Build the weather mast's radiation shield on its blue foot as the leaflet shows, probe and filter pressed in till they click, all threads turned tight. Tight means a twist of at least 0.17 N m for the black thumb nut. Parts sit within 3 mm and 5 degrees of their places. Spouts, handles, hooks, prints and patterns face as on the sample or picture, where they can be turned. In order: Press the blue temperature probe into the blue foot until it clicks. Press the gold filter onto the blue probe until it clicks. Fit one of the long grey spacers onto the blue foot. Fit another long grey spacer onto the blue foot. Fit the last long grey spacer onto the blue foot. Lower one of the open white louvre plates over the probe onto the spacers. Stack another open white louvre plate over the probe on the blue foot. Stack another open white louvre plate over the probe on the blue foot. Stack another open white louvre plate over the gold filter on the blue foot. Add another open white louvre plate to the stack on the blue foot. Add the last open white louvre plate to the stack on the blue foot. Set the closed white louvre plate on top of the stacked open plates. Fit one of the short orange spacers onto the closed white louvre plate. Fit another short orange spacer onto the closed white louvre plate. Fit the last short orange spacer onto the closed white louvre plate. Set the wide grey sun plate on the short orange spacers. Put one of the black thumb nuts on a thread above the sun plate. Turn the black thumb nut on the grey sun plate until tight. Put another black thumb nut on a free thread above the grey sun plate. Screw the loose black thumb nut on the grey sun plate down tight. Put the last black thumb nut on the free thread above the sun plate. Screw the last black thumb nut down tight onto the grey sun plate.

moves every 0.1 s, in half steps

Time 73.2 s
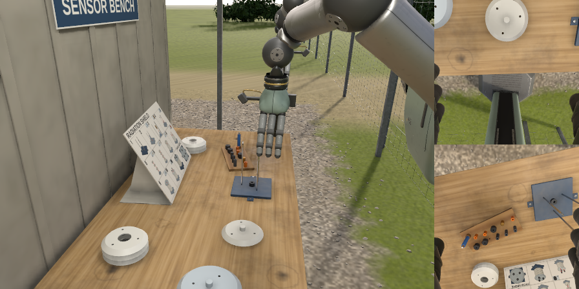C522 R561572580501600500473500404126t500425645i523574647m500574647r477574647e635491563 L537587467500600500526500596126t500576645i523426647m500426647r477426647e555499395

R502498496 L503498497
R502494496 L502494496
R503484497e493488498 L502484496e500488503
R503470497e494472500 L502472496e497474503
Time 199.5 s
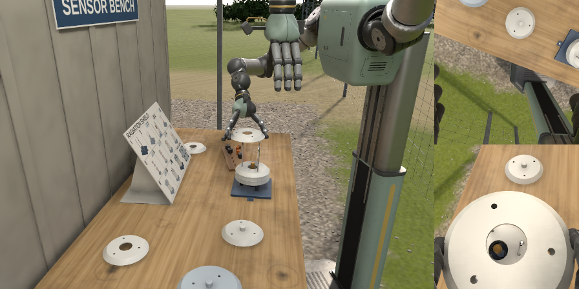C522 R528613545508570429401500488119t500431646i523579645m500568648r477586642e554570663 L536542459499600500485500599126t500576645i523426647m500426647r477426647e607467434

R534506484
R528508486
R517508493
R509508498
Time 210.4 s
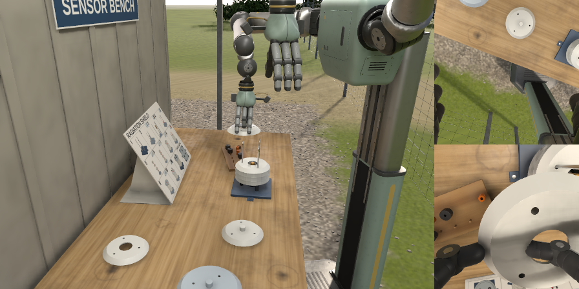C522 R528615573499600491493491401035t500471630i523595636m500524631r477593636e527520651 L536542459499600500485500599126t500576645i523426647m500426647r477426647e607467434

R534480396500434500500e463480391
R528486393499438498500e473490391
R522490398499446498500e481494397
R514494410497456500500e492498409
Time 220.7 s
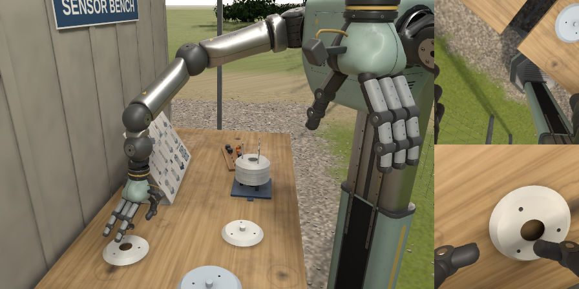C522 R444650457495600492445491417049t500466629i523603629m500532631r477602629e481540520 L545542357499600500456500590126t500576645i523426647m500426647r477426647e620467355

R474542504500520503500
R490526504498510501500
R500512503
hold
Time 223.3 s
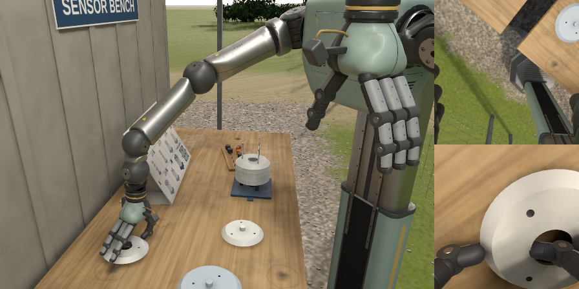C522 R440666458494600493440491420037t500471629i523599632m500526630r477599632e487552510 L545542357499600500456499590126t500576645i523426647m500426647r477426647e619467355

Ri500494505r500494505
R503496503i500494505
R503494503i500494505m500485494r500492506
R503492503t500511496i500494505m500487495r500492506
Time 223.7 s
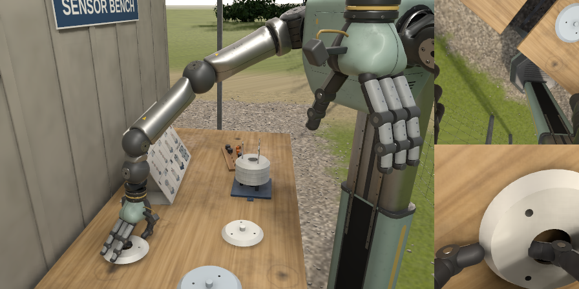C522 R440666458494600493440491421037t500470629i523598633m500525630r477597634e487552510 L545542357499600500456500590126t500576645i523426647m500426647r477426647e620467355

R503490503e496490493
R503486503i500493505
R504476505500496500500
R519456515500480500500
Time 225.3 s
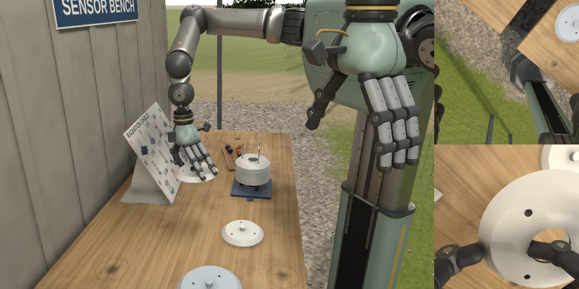C522 R479618488506600493573491433037t500470630i523597634m500525631r477596635e481513558 L545542358499600500456500590126t500576645i523426647m500426647r477426647e619467355

R542456532502464499500e511474528
R528470520500476500500
R519486513500484500500
R509496508
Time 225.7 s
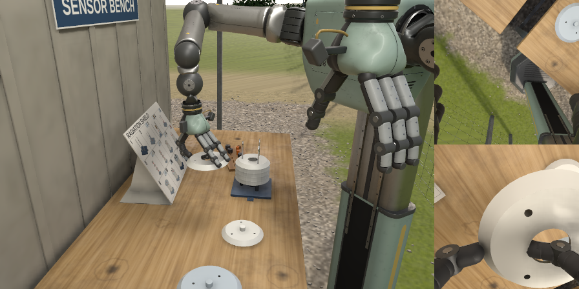C522 R484612492508600494584491446037t500470630i523597634m500525631r477596635e483509563 L545542358499600500456500590126t500576645i523426647m500426647r477426647e619467355

R503498503502498499500
hold
hold
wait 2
R503498500
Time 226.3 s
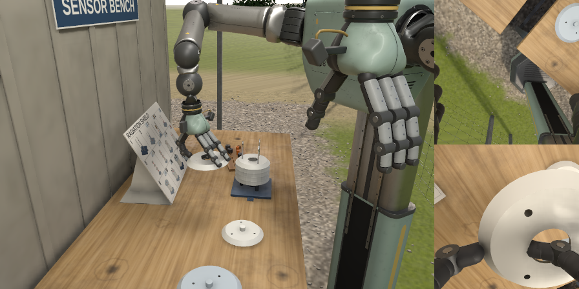C522 R484612492508600495584491446037t500470630i523597634m500525631r477596635e483509563 L545542358499600500456500590126t500576645i523426647m500426647r477426647e619467355

hold
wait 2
B499501497
B497504488
B493508475
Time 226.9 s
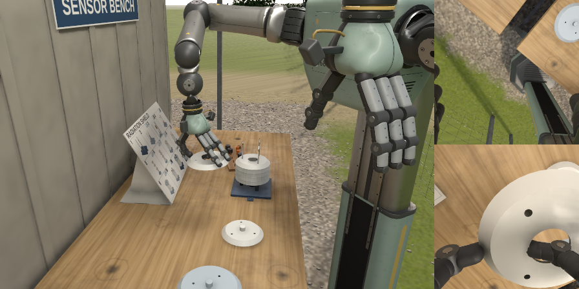C522 R485612493508600495583490445037t500470630i523597634m500525631r477596635e485509564 L543542358499600500457500590126t500576645i523426647m500426647r477426647e618467355

B489512461
B485516449
B483519441
B481521433
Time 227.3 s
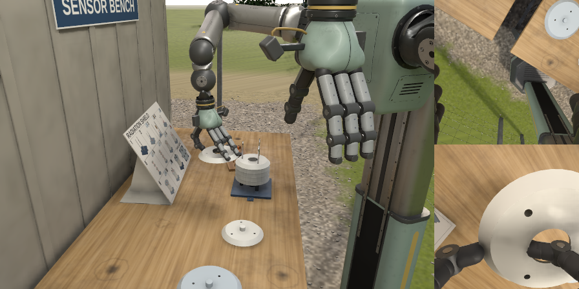C522 R496612508507600494574490434037t500470630i523597634m500525631r477596635e506509577 L534542365499600500471500596126t500576645i523426647m500426647r477426647e608467351

B480523428
B480524425
B480523426
B481522430
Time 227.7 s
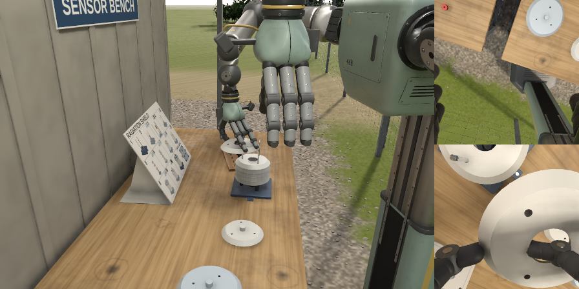C522 R515612526506600492558490419037t500470630i523597634m500525631r477596635e540509592 L521542378499600500492500600126t500576645i523426647m500426647r477426647e589466348

B482521435
B484519441
B486515451
B490511464
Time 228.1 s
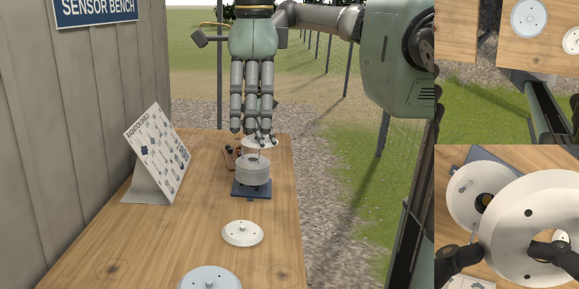C522 R534612536504600491543491410037t500470630i523597634m500525631r477596635e570509597 L513542390499600500510500599126t500576645i523426647m500426647r477426647e575466349

B493507476
B497503489
hold
hold
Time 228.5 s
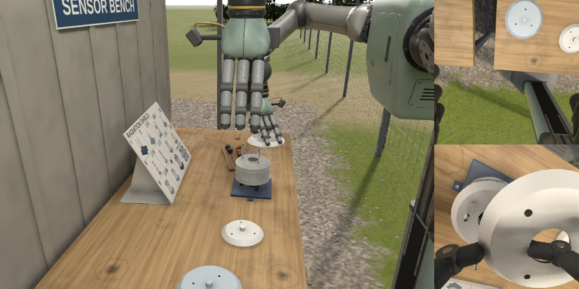C522 R538612539504600491538491408037t500470630i523597634m500525631r477596635e577509598 L511542394499600501515500599126t500576645i523426647m500426647r477426647e571466350

hold
hold
hold
Rt500512494m500490496
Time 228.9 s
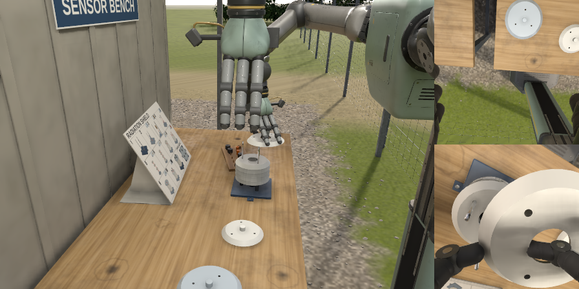C522 R538612539504600491538491408037t500470630i523597634m500525631r477596635e577509598 L511542394499600500515500599126t500576645i523426647m500426647r477426647e571467350

hold
hold
hold
hold
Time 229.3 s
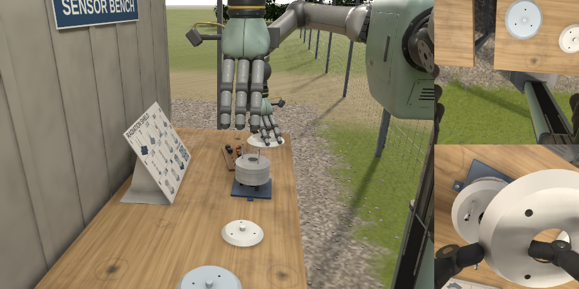C522 R538612539504600491538491408037t500470630i523597634m500525631r477596635e577509598 L511542394499600501515500599126t500576645i523426647m500426647r477426647e571467350

R497498508
R489498518
R478502533501500502500
R472504544503500503500
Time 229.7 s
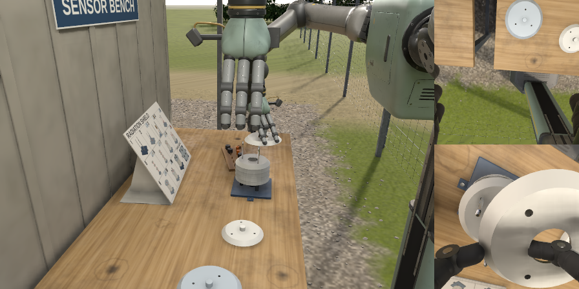C522 R535613543504600492539491408037t500470629i523597634m500525631r477596635e578509598 L511542394499600501515500599126t500576645i523426647m500426647r477426647e571467350

R470508545
R475510538501500502500
R486510523
R494508511501500502500
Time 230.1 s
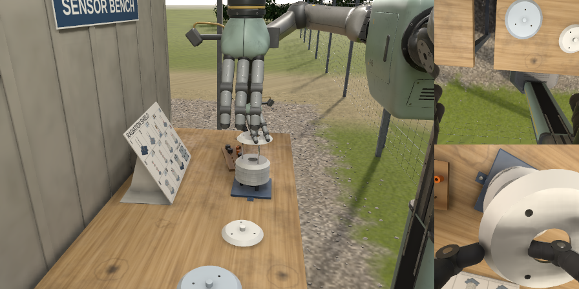C522 R530615551503600493539492408037t500470629i523597634m500525631r477596635e579510599 L511542394499600501515500599126t500576645i523426647m500426647r477426647e571467350

R500508503
R503506500
R503506500
R502508499
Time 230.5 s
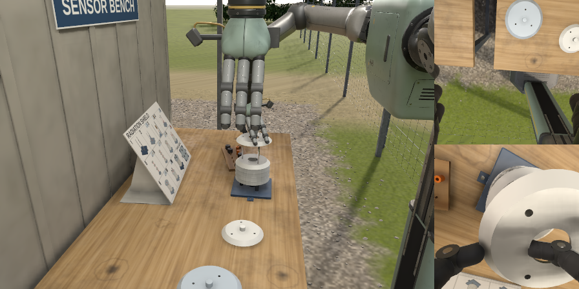C522 R529617551502600493539493408037t500470629i523597634m500525631r477596635e579511599 L511542394499600501515500599126t500576645i523426647m500426647r477426647e571467350

R502510499
R503510500
R503506500
hold
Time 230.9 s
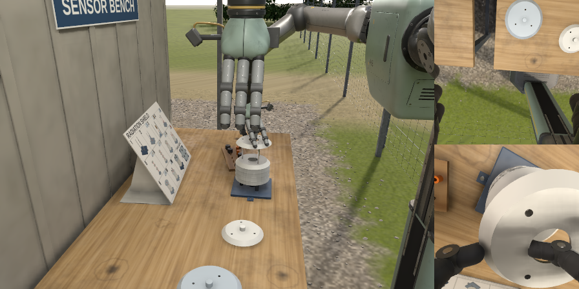C522 R529619551502600493539493408037t500470629i523597634m500525631r477596635e578512599 L511542394499600501515500599126t500576645i523426647m500426647r477426647e571467350

hold
R503508500
R503522500
R501538502
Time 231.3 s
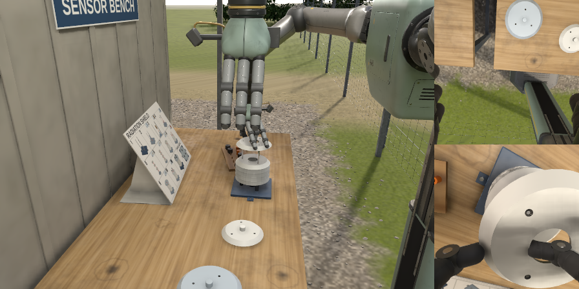C522 R529621551502600493539493408037t500471629i523597634m500525631r477595636e577514598 L511542394499600501515500599126t500576645i523426647m500426647r477426647e571467350

R500552500e481520487
R503552500
R503540500
R503528500
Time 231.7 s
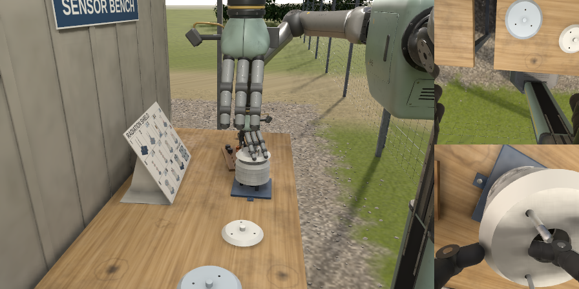C522 R529632551502600493539493408037t500471629i523597634m500525631r477595636e575518596 L511542394499600501515500599126t500576645i523426647m500426647r477426647e571466350

R503516500
R503506500
hold
hold
hold
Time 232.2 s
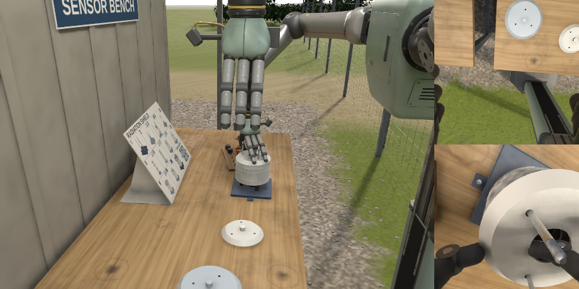C522 R529634551502600493539493408037t500471629i523597634m500525631r477595636e574519596 L511542394499600501515500599126t500576645i523426647m500426647r477426647e571466350

R502502499t500508496i500495503m500491496r500499501
Rt500503499i500498501m500497499
R503502500t500499500i500501500m500501500r500499500
Ri500499501r500499500
Rt500499500m500501500
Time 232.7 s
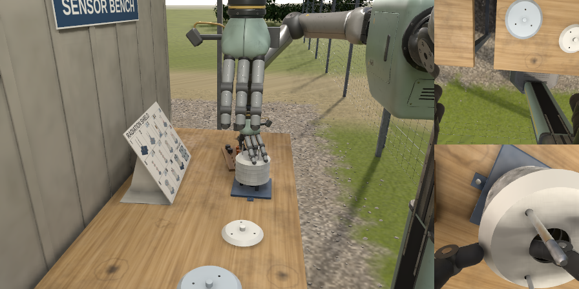C522 R529635551502600493539492408040t500469629i523597634m500527632r477595636e574520596 L511542394499600501515500599126t500576645i523426647m500426647r477426647e571466350

Rt500499500i500500501m500501500
Rt500497500m500503500r500501500
R503500503t500494502i500502498m500507501r500505496
R503488503t500493503i500503497m500506501r500504497
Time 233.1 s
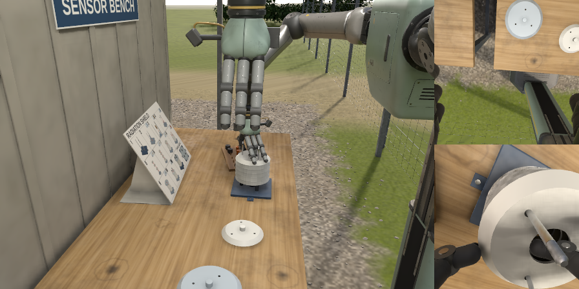C522 R529635551502600493539492408047t500466630i523597634m500531632r477597634e574520596 L511542394499600501515500599126t500576645i523426647m500426647r477426647e571466350

R503468500t500497502i500504496r500506494
R502440499t500501500i500506495m500501500
R502418499t500502499
R503416500r500504496e514456507
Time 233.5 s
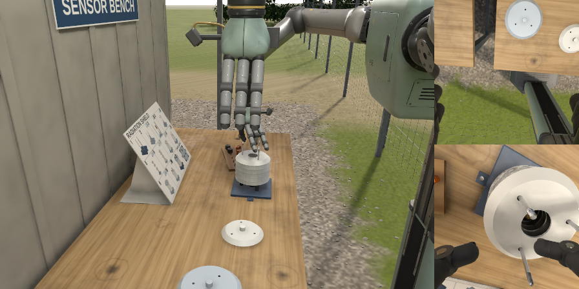C522 R529621551502600493539493408050t500465631i523601631m500533632r477598633e577515598 L511542394499600501515500599126t500576645i523426647m500426647r477426647e571466350

R504428499i500503497r500504496
R502450499
R500470500
R503486500i500503497
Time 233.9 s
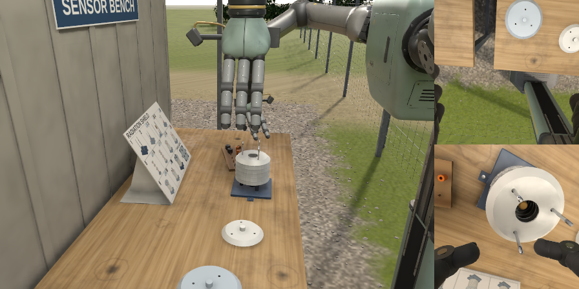C522 R529612551502600493539493408049t500466630i523600632m500533632r477598633e580509599 L511542394499600501515500599126t500576645i523426647m500426647r477426647e572467350

Rr500504496
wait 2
Rt500498502m500502501
Rt500490510m500511509r500504496
Rt500475515m500525514
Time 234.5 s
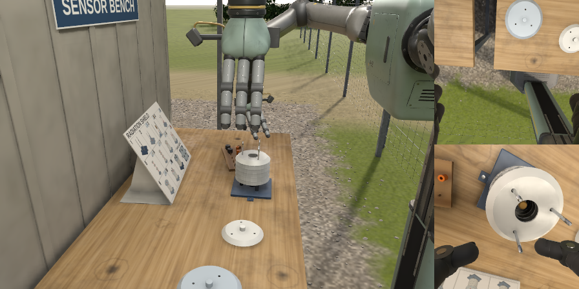C522 R529611551502600493539493408055t500463633i523600631m500536635r477598633e580508599 L511542394499600501515500599126t500576645i523426647m500426647r477426647e572467350

Rt500469514m500533513r500505496
Rt500471507m500529506
Rm500518501r500503498
Rt500489498r500503497
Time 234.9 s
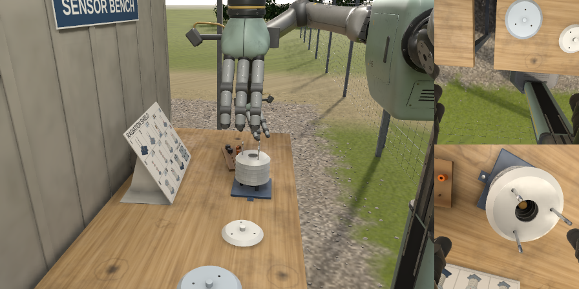C522 R529612551502600493539493408124t500430646i523600631m500572647r477601631e580508599 L511542394499600501515500599126t500576645i523426647m500426647r477426647e572467350

hold
Rt500497499
R502492496
R502480493500502500500
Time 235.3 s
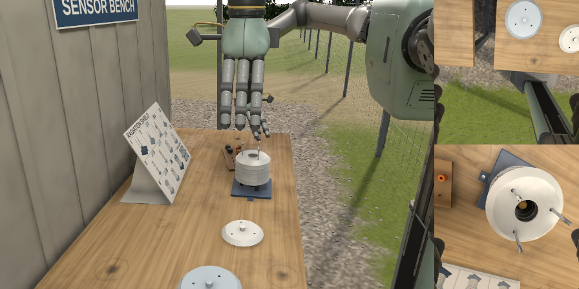C522 R529611551502600493539493408126t500425645i523601631m500574647r477602629e580508599 L511542394499600501515500599126t500576645i523426647m500426647r477426647e572467350

R499476472500508500500t500506500i500502498m500496500
R497484439500516500500t500509500m500493500
R492498409500522500500t500512500m500490500
R490510392500528500500t500511500m500490500e426504440
